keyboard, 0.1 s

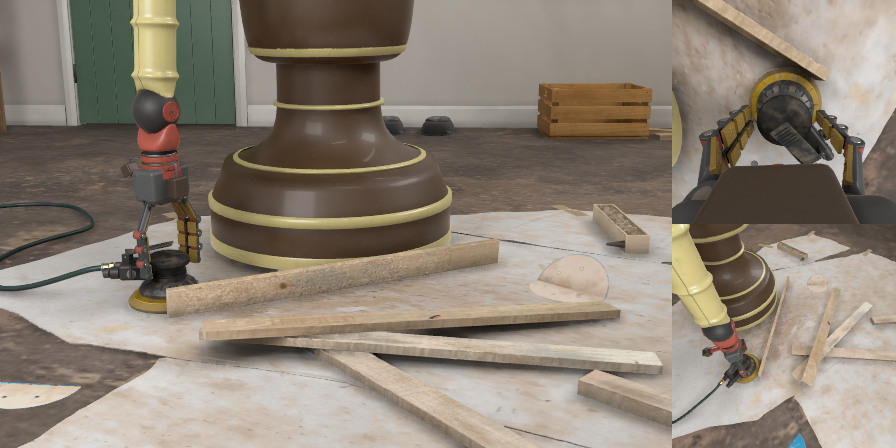R -308 430 1423, 1 100 2, -53 3 -85, 100. Camera 505, 0 25 97, 100 1 0

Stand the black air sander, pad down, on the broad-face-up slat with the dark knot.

> x38
